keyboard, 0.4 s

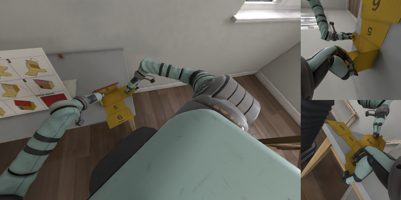R -72 583 354, -11 99 -8, -81 -13 -58, 29, tips 13 11 90, 13 68 92, 5 37 63. L -248 501 272, -35 71 61, -86 0 -50, 0, tips 14 -33 90, 16 -43 90, 5 -38 52. Base. Camera 584, 8 89 45, 100 -9 0

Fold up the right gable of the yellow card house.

R> a5 r5 s3
